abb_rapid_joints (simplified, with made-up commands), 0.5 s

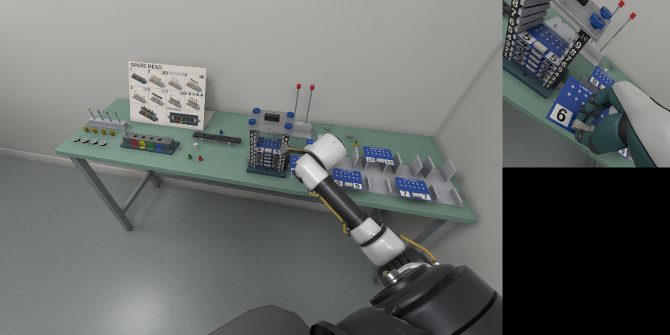R joints 3 39 108 12 -79 47, 453 -464 150, 4 -3 -100, 80 -60 5, 9, tips 15 35 125, 24 59 126, 7 59 125, -10 43 56, -22 42 51. Torso joints 413. Base. Head -28 45. Camera 66 -43 713, 62 -33 -71, -47 -88 0
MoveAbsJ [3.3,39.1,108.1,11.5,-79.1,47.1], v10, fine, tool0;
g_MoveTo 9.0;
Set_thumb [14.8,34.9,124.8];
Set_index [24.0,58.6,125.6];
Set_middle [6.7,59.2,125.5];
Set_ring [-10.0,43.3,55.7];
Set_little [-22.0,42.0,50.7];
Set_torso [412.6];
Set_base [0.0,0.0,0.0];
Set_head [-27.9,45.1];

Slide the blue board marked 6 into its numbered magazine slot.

MoveAbsJ [6.3,33.4,107.5,7.1,-81.7,44.1], v50, fine, tool0;
g_MoveTo 0.0;
Set_thumb [16.5,50.5,119.8];
Set_index [22.0,51.0,123.2];
Set_middle [5.6,52.4,122.5];
Set_ring [-10.4,42.7,55.9];
Set_little [-21.5,41.5,51.0];
Set_base [0.1,0.3,0.0];
